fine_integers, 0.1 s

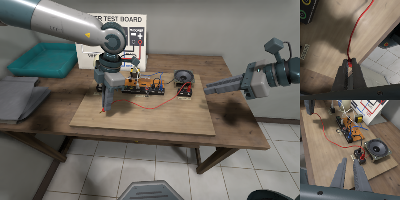R 460 -243 954, 44 57 -69, 80 -61 0, 19. L 449 154 887, -18 29 -94, -83 -55 -1, 11. Camera 131 -5 1289, 65 -3 -76, -5 -100 0
45955,-24252,95356,-23380,-11598,-9984,1891,44919,15392,88721,-25917,13846,4406,1092

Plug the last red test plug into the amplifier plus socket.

45635,-24197,95589,-23455,-11714,-9844,1891,44029,13493,90025,-27689,13117,2211,0
